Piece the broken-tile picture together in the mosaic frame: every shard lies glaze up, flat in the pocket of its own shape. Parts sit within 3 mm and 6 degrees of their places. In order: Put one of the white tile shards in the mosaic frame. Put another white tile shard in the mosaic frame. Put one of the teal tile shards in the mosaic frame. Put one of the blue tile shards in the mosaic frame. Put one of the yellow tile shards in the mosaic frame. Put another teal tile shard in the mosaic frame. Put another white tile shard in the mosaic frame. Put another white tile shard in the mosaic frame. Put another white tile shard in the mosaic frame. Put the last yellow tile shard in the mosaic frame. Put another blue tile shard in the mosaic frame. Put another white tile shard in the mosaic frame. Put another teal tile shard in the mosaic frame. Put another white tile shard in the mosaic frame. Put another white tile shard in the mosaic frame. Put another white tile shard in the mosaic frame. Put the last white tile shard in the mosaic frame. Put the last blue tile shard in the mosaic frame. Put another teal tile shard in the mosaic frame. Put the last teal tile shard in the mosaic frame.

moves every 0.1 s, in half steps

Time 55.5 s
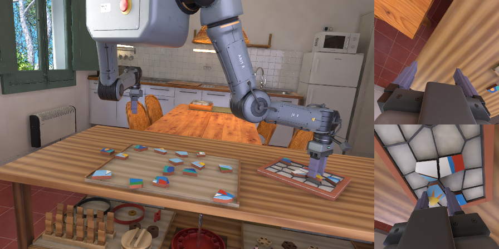C514 R629598479500600499581500559044e549530442 L430577620500600500526500403094e422536530

R501520502
R500514500
R500506500502500499510
R500504500502500499507
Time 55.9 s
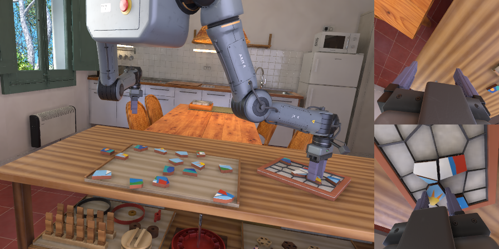C514 R629601479500600500581500559044e550529442 L430577620500600500526500403094e422536530

R500502500500500500500
hold
hold
hold
R500498500
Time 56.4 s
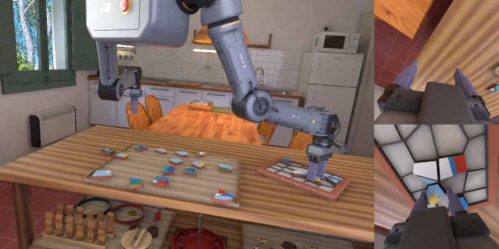C514 R629601479500600500581500559051e550529442 L430577620500600500526500403094e422536530

R500488500
R498478501500500500522
R487472500500498500500
R474470499500494500500
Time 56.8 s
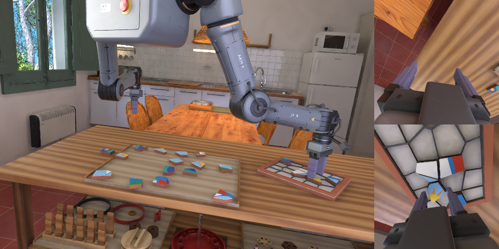C514 R628597479500600500581500559051e548530442 L430577620500600500526500403094e422536530

R453476501500490500500
R434482499500488500500
R415490500501486502500
R402496501499486503500
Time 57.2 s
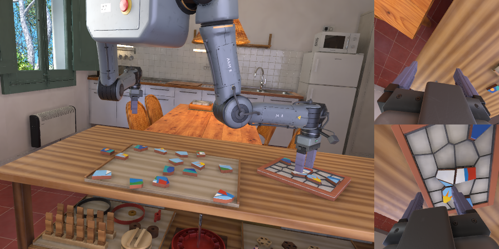C514 R614592479500600500575499566073e534535442 L430577620500600500526500403094e422536530

R397498500498486501500
R397500498500486500500
R397502498500486500500e407508473
R396502501501486502500e413502467
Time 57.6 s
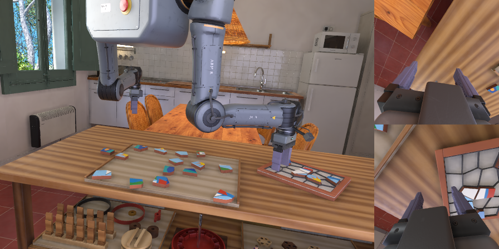C514 R594592479501600500569500573073e513538438 L430577620500600500526500403094e422536530

R397500500501486502500e418496465
R397500500500486500500e426492462
R397500500500488500500e432488455
R397500500501488502500e439484446
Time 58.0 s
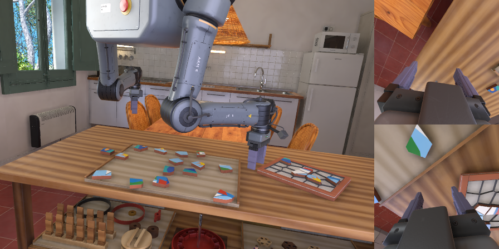C514 R568592479501600500560499580073e496536428 L430577620500600500526500403094e422536531

R397502500501486502500e451482437
R397502500500486500500e465480430
R399500500500486500500e481478426
R399500500501486502500e498478422
